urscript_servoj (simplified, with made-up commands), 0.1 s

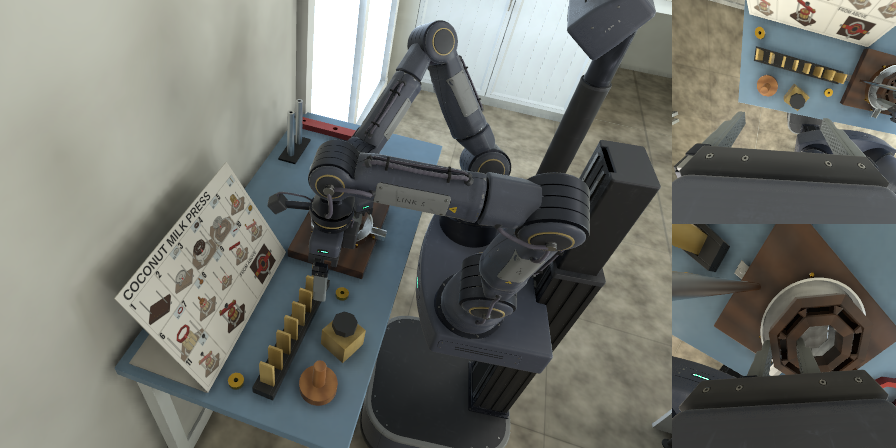R joints -10 36 25 112 -40 53 25, 375 -41 86, 0 0 -100, 60 -80 0, 33. L joints 1 1 1 87 -20 92 -1, 379 321 330, 0 0 -100, 0 -100 0, 110. Torso joints 476. Base. Camera 303 865 1005, 9 -69 -72, -98 -19 7
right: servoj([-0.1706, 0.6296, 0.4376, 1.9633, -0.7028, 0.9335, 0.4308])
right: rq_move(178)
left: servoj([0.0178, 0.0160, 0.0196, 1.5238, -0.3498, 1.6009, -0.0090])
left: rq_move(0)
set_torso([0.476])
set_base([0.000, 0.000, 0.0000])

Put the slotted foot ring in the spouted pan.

right: servoj([-0.1752, 0.6395, 0.4285, 1.9690, -0.7157, 0.9192, 0.4422])
right: rq_move(255)
set_base([0.000, 0.000, 0.0005])
